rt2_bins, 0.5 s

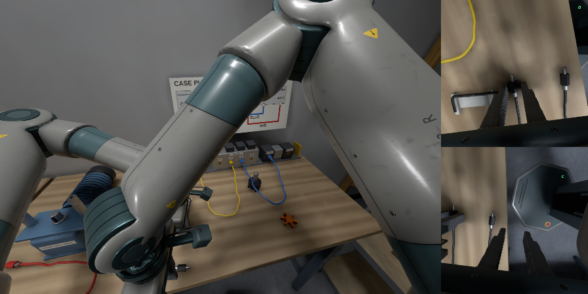R 237 114 933, 0 0 -100, -100 -8 0, 36. L 397 124 863, 0 0 -100, -100 -6 0, 27. Base. Camera 144 3 1362, 83 1 -55, 2 -100 0

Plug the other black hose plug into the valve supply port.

0 135 128 127 128 128 128 183 134 129 149 129 128 133 254 128 128 128
